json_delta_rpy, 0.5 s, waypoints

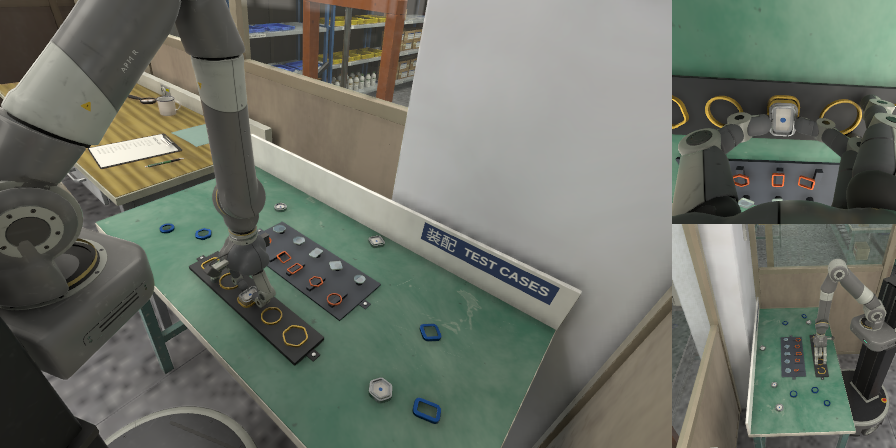R 349 -140 21, 0 0 -100, 40 92 0, 28, tips 0 -28 158, 30 106 171, 0 23 160, -30 106 171. Base. Camera -180 -493 685, 78 22 -58, 31 -95 6

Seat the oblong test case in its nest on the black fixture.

{"arm": {"position": {"x": 0.0, "y": 0.0, "z": -4.0}, "rotation": {"roll": 0.0, "pitch": -0.1, "yaw": 0.0}, "grip": 0.24, "thumb": {"thumb_x": 0.0, "thumb_y": -3.5, "thumb_z": 0.0}, "index": {"index_x": 0.0, "index_y": -0.3, "index_z": 0.2}, "middle": {"middle_x": 0.0, "middle_y": 4.1, "middle_z": 0.2}, "ring": {"ring_x": 0.0, "ring_y": -0.3, "ring_z": 0.2}}, "base": {"forward": 0.1, "left": 0.0, "turn_left": 0.0}}
